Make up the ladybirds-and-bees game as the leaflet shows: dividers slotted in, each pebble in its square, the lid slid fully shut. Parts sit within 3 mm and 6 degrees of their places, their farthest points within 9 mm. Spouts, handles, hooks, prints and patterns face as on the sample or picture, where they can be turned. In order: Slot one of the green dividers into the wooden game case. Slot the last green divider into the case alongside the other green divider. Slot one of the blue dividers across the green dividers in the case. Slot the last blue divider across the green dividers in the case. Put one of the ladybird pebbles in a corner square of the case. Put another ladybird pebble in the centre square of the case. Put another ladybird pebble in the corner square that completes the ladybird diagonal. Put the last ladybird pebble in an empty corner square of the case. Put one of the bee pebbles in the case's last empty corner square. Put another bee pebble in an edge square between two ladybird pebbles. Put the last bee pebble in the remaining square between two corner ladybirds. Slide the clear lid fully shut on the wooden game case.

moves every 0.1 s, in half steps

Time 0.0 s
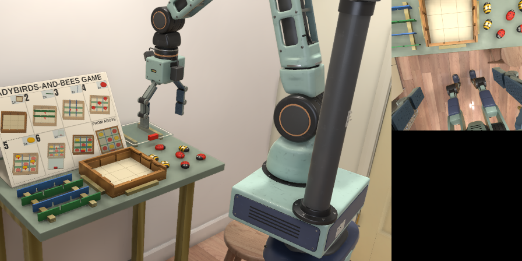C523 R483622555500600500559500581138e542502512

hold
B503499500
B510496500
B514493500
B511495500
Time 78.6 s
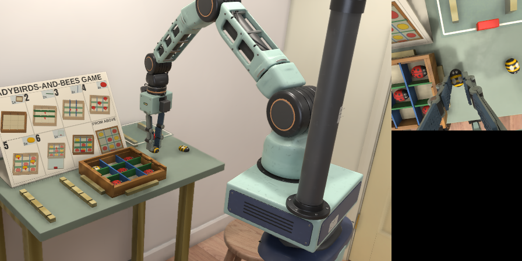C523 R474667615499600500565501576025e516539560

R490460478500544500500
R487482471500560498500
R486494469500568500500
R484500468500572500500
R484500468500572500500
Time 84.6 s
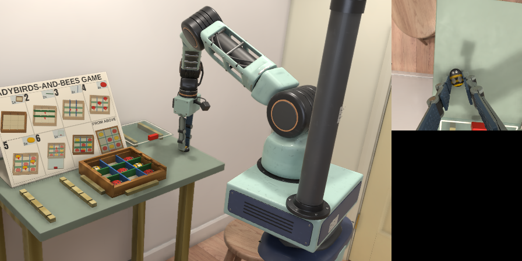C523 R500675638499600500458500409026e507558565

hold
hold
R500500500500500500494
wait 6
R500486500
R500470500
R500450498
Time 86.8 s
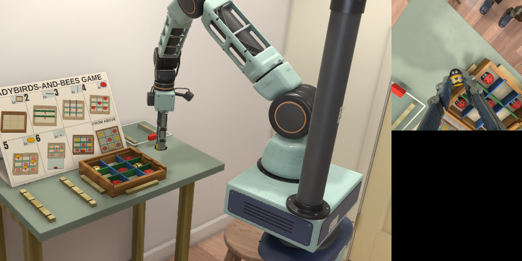C523 R479660601499600501523501403026e503533540

R448500407498452500500
R448500409498454500500
R448500409500454500500
R452502418500458500500
R460508429498464500500
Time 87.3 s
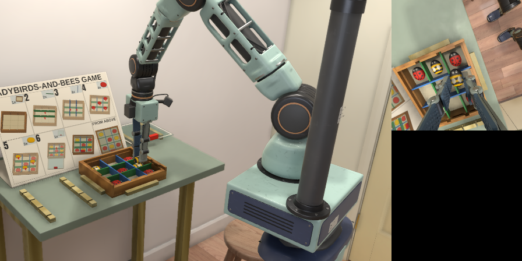C523 R466660579499600501559501419026e501527527

R474524454498476500500
R486538475500486500500
R494540489
R499532496
R500524502
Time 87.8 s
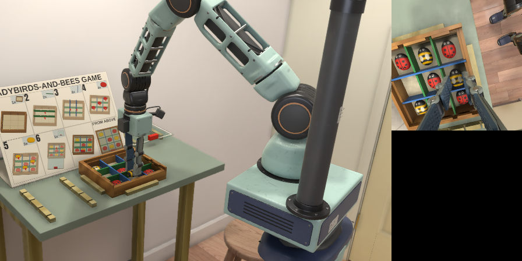C523 R462668572500600500569500427026e498531527

R500522502
R500520500
R500516498
hold
R502504500
hold
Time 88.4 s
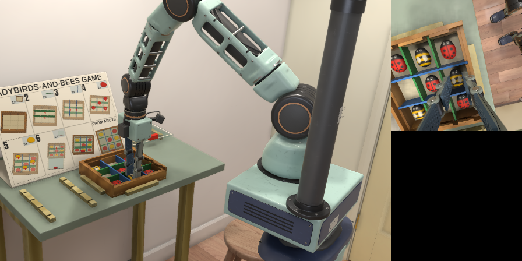C523 R462672572500600500568500427026e496534528

hold
R500500500
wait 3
R500500500500500500510
hold
R500496500
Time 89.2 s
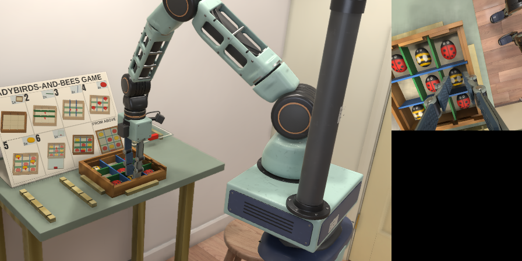C523 R462672572500600500568500427034e496534528

R502486500
R502470500
R502454502
R501450516
R506466546
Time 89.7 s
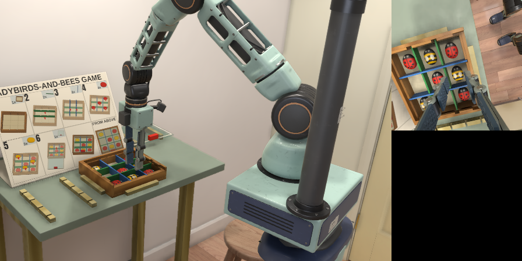C523 R462662575499600500569501427036e500529526

R508482577
R510494598
R513498606
R513500606
R512500608
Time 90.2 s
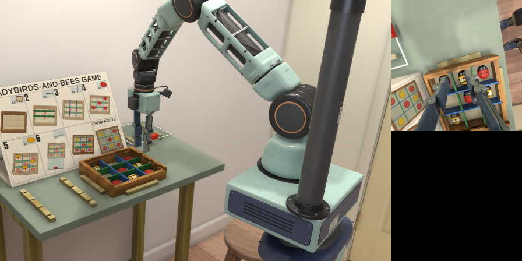C523 R466661602500600500568500427036e501536541

R513502606
R512500608
R513500606
R513500604
R510502600
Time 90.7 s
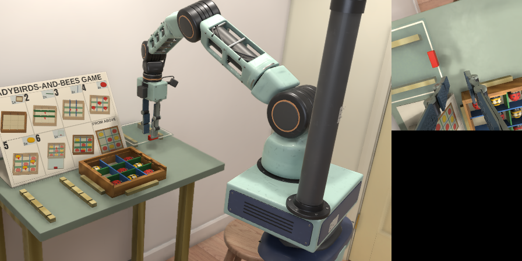C523 R469661632500600499568500427036e504552559

R508502589
R505504568
R503508547502498500500
R501514525
R499514508
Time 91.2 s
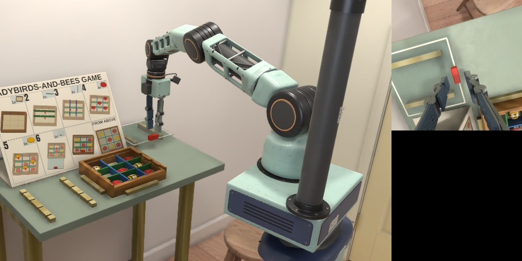C523 R471664645500600499569499428036e509568570

R498506502
R500502500
hold
hold
R500514500
R500530500
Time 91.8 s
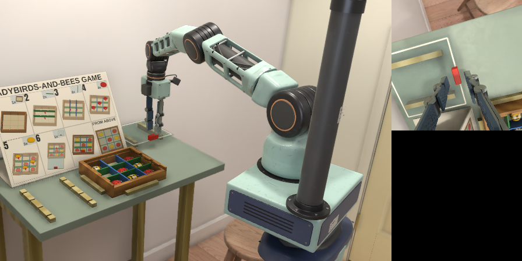C523 R471665645500600500569500428036e508569570

R500534502
R500528502
R500516500
hold
hold
R500500500500500500464
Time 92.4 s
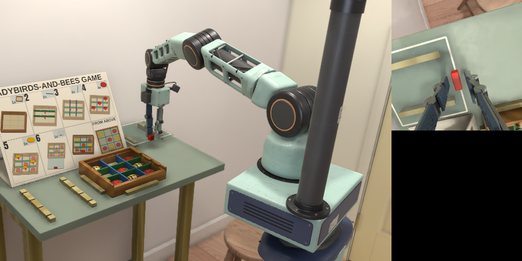C523 R471671646500600500569500428036e508573571

hold
hold
hold
hold
hold
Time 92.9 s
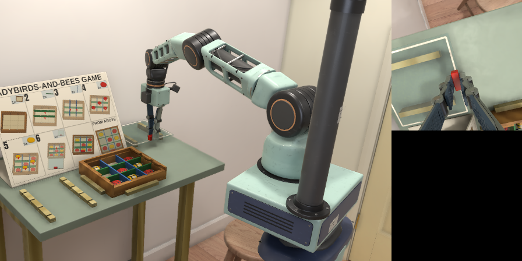C523 R471671646500600500569500428015e508573571

R500498500
R502488498
R505476495
R517470483
R535470464502502502500
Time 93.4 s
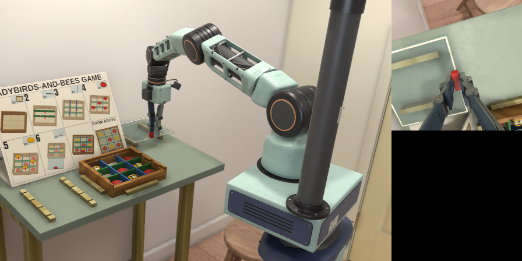C523 R473668644500600500569500428014e508567569

R553470445
R564470431
R571482426
R574494422
R570500418
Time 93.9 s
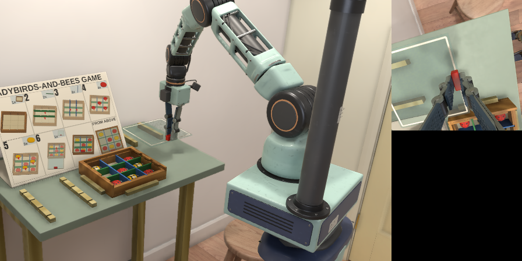C523 R490662625499600501568502427014e512539558

R559498415
R544498409
R533500400
R518500395
R506500395
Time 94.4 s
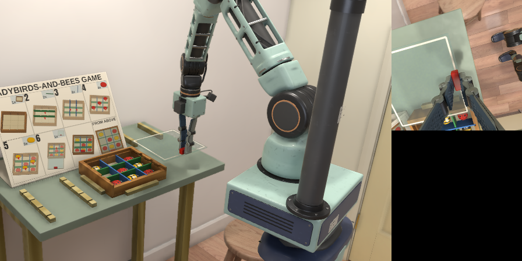C523 R501662600499600501568502427014e517524545

R500500394
R498500394498500500500
R497500396
R499500396
R499498396
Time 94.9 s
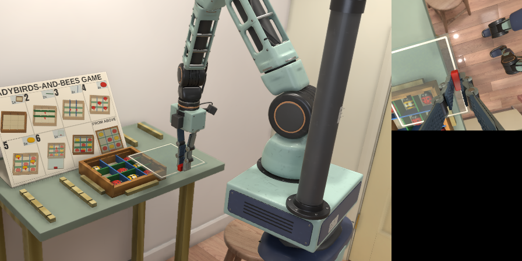C523 R501662570500600501568501427014e518515530

R499498396
R497498398
R497500398
R500500404
R499500418
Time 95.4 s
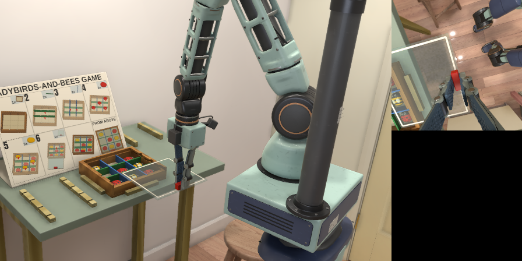C523 R500662542500600501568501427014e519510516

R500508437
R500516459
R499518482
R499516496
R500510500
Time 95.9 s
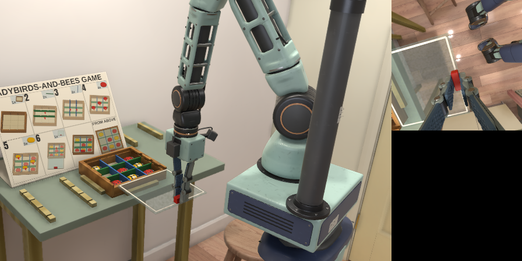C523 R500666532500600500569500427014e517512514

hold
hold
hold
R497500504
R495500507
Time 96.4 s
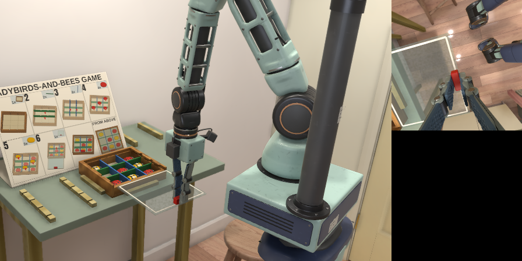C523 R500667533500600500568500427014e516512515

R492500509
R492500511
R492500509
R492500509502500502500
R492500509
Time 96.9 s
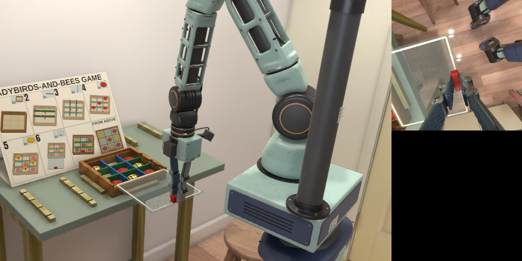C523 R498667535499600500569500427014e515513516

R493500507
R493502507
R492502509
R492502509
R493502507
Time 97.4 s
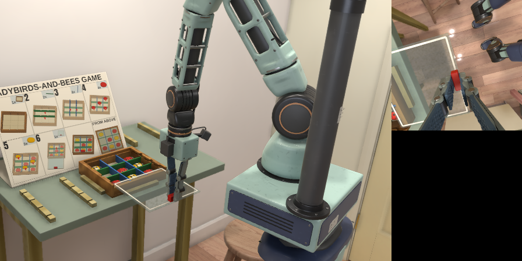C523 R496668538499600500569501427014e514514517

R493500507
R492498509
R492498509
R492500509500500500500
R492500509
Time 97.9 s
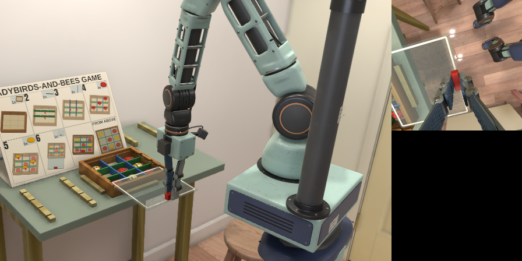C523 R494668540499600501569501427014e513515517

R492500509
R493500507
hold
hold
R498500502
R492498511
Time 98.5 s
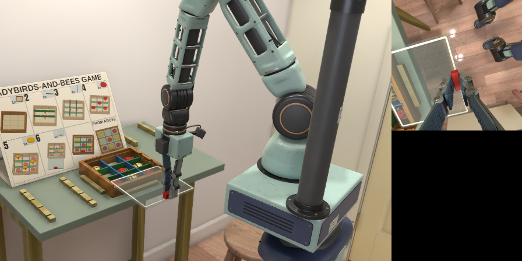C523 R492668541499600501568501427014e512515517

R482498521498500500500
R470500531
R462500538
R460500541
R460500541
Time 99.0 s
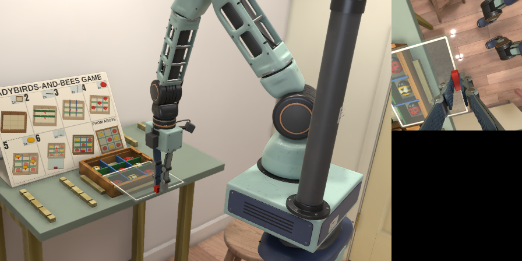C523 R484668550500600500569500427015e508519519

R460500541
R459500543
R459500543
R460500541
R465500536
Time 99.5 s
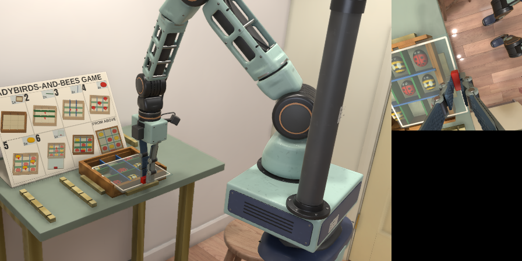C523 R473668561500600500568499427015e502525522

R470500531
R477500522
R485500517
R488500512
R490500510
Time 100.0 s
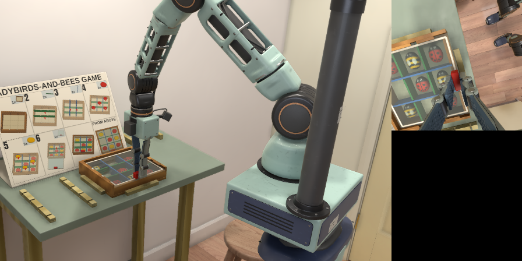C523 R468668567500600500568499427015e499528524

hold
hold
R500500500500500500500
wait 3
R500500500500500500521
hold
